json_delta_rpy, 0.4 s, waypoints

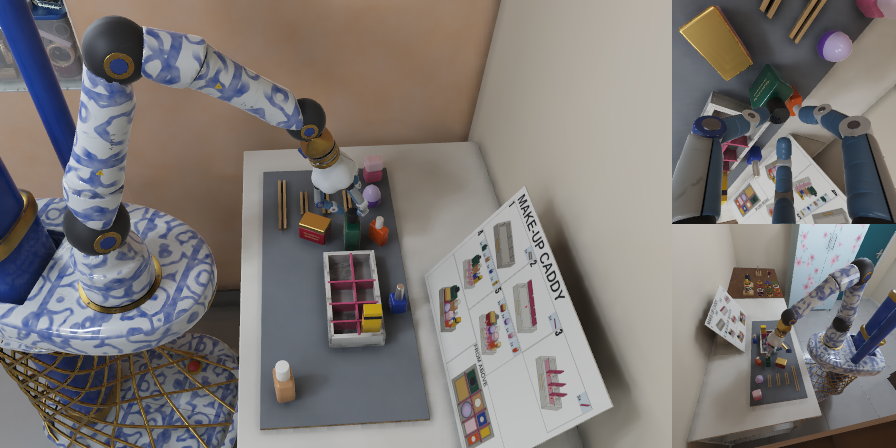R 483 222 128, 34 13 -93, 87 34 37, 36, tips 0 -26 146, 23 13 146, -22 13 147. Base. Camera 592 -624 1049, -11 65 -76, 98 18 2

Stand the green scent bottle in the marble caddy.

{"arm": {"position": {"x": -0.4, "y": -0.1, "z": -24.6}, "rotation": {"roll": 0.1, "pitch": -0.1, "yaw": 0.1}, "thumb": {"thumb_x": 0.0, "thumb_y": -0.1, "thumb_z": 0.0}, "index": {"index_x": -0.1, "index_y": -0.1, "index_z": 0.0}, "middle": {"middle_x": -0.1, "middle_y": 0.1, "middle_z": 0.0}}, "base": {"forward": 0.0, "left": 0.1, "turn_left": 0.0}}
